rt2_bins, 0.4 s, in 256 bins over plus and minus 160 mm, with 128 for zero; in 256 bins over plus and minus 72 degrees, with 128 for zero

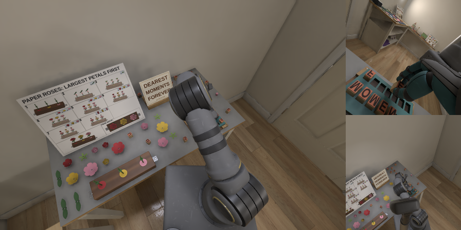R 398 -23 76, -6 -21 -98, -86 -49 15, 15, tips 13 24 104, 20 52 106, 6 52 105. Base. Head 1 57. Camera 10 160 738, 54 1 -84, 1 -100 0

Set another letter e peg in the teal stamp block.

0 128 127 123 125 127 128 254 128 128 128 128 128 128 128 128 128 128 128 128 128 128
